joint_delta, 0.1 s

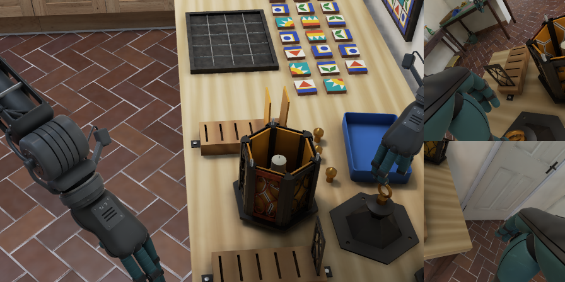R joints -45 15 0 119 13 -35 -4, 265 -260 1005, 1 0 -100, 98 17 1, 96, tips 15 -12 123, 21 106 124, 4 106 125, -13 107 122. L joints 55 53 -108 84 127 -27 -92, 396 238 983, 1 0 -100, -7 100 0, 47, tips 15 -16 124, 23 -77 125, 6 -79 125, -10 -40 66. Torso joints 700. Base. Camera 733 -499 1752, -55 47 -69, 65 76 0

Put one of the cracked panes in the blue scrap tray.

L547524421574505615593481t500490500i500512500m500512500r500500500 B500500500
